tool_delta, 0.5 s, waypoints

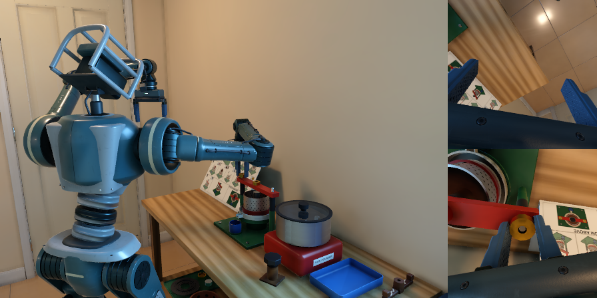R 73 425 1419, 0 100 0, -79 0 62, 31. L -301 179 1389, 0 100 0, -96 0 27, 110. Base. Camera 640, 0 22 98, 100 2 0

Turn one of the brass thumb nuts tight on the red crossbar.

R500500500500500625469 L500500500
